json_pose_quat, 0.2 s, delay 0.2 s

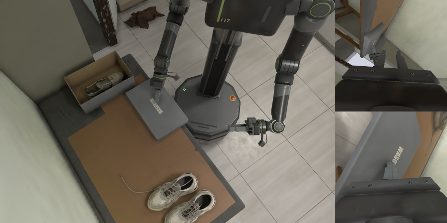R 302 -311 50, 67 0 -74, 74 0 67, 0. L 422 76 150, 20 -97 -12, 57 2 82, 30. Camera 902 -157 1381, -38 -6 -92, -19 98 2
{"right": {"position": [0.302, -0.311, 0.050], "rotation": [0.254, 0.660, 0.660, 0.254], "gripper": 0.000}, "left": {"position": [0.422, 0.076, 0.150], "rotation": [0.652, 0.689, 0.289, -0.128], "gripper": 0.030}}

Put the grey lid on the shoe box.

{"right": {"position": [0.290, -0.312, 0.073], "rotation": [0.277, 0.666, 0.642, 0.261], "gripper": 0.015}, "left": {"position": [0.422, 0.075, 0.150]}}
